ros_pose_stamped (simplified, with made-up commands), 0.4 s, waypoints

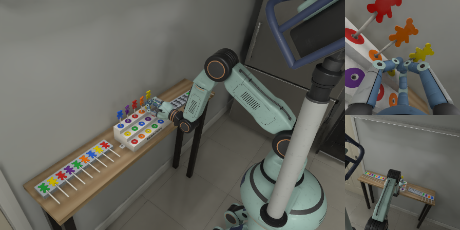R 646 54 115, 100 4 -3, 5 -91 42, 1, tips 0 -7 146, -7 -2 133, -7 7 145. Base. Camera -58 828 908, 44 -63 -64, -77 -63 9
pose: {position: {x: 0.6457, y: 0.0536, z: 0.1155}, orientation: {x: 0.698, y: 0.169, z: 0.683, w: 0.134}}
gripper: {position: 0.0005}
thumb: {thumb_x: 0.0000, thumb_y: -0.0070, thumb_z: 0.1457}
index: {index_x: -0.0074, index_y: -0.0019, index_z: 0.1327}
middle: {middle_x: -0.0074, middle_y: 0.0068, middle_z: 0.1454}
base: {forward: 0.0000, left: 0.0000, turn_left: 0.000}

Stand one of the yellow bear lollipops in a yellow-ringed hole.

pose: {position: {x: 0.6457, y: 0.0537, z: 0.1128}, orientation: {x: 0.698, y: 0.169, z: 0.683, w: 0.134}}
gripper: {position: 0.0000}
thumb: {thumb_x: 0.0000, thumb_y: -0.0075, thumb_z: 0.1427}
index: {index_x: -0.0063, index_y: -0.0034, index_z: 0.1339}
middle: {middle_x: -0.0069, middle_y: 0.0053, middle_z: 0.1424}
